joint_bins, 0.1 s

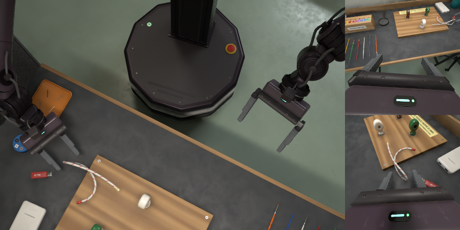R joints 44 35 -54 60 -45 7 -148, 639 -145 50, 39 64 -66, 86 -52 0, 53. L joints 16 104 -63 130 8 -13 -106, 437 325 169, 73 -25 -64, -39 -92 -9, 110. Torso joints 815. Camera 737 197 1259, -24 -8 -97, -31 95 -1

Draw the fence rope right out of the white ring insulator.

128 135 131 139 124 127 134 187 128 128 128 128 128 128 128 255 128
